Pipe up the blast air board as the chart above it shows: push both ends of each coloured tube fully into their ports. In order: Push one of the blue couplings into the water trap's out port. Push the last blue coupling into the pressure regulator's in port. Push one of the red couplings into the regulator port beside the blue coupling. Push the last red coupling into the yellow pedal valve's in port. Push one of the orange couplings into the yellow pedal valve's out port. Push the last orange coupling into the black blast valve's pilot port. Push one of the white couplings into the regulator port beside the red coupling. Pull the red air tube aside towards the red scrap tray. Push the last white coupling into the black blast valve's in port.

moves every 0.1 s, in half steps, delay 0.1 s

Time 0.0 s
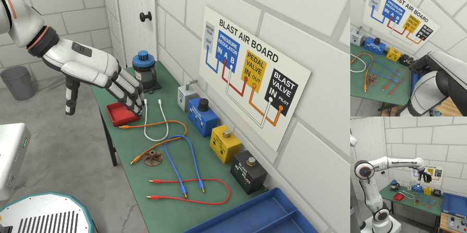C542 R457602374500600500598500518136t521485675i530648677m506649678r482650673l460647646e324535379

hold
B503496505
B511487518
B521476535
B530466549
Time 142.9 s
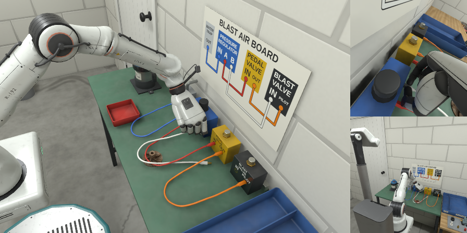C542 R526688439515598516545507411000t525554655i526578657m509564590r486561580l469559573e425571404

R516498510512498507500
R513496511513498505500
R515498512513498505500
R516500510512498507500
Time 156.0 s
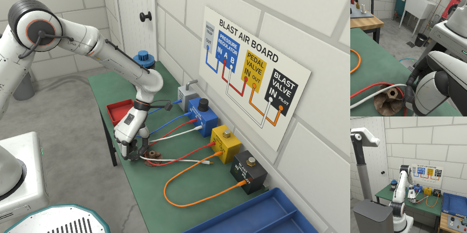C542 R468694406515598485428500431000t524556655i526574657m509562601r486557590l470556581e419561399

Rm500500496r500500496
Rm500500496r500501496l500501497
Rm500500496r500501496l500501497
Rm500500496r500501496l500501497
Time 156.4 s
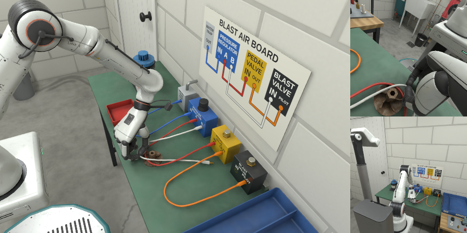C542 R468694406515598485428500431000t524556655i526574657m510562595r486557585l470557577e419561399

R499488497m500500496r500501496l500501497
R499472497m500501497
R501456498m500502498r499502498l500501498
R501448498m500502498
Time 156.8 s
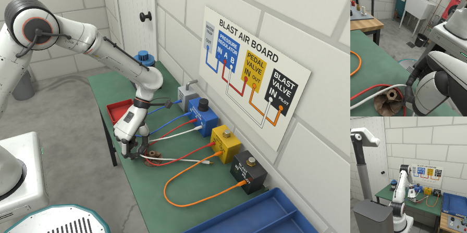C542 R468690406515598485428500431000t524556655i526574657m510563590r486558581l469559573e418560398

R504438508r499502499
R506430524r500502499
R509438546500492500500
R509458569499478502500
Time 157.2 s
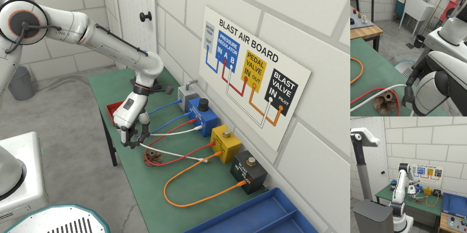C542 R469676410515598486428501430000t524556655i526574657m510564589r486560579l469559572e413555396

R507480586498472499500
R502502592498474499500
R497522589500480500500
R494540585
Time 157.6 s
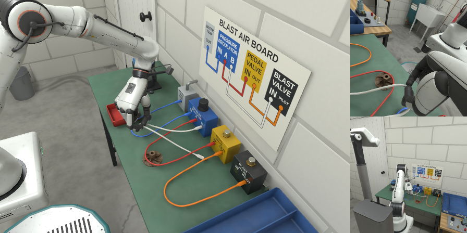C542 R470674428516598488442499419000t524556655i526574657m510564589r486561579l469559572e411558403

R490552575
R486558563
R484558545503498499500
R485556531
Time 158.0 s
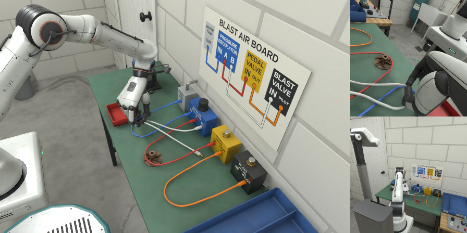C542 R468685443517598487444499417000t524556655i526574657m510564589r486561579l469559572e414569414

R487550517
R490544509
R495530502
R498512499
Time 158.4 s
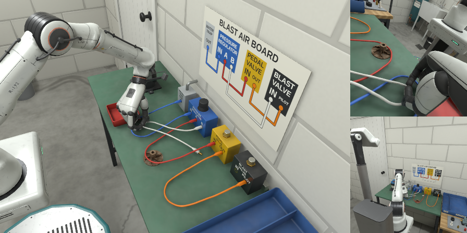C542 R466695447517598488444499417000t524556655i526574658m510564589r486561579l469559572e415576419

R498500499
hold
hold
hold
hold
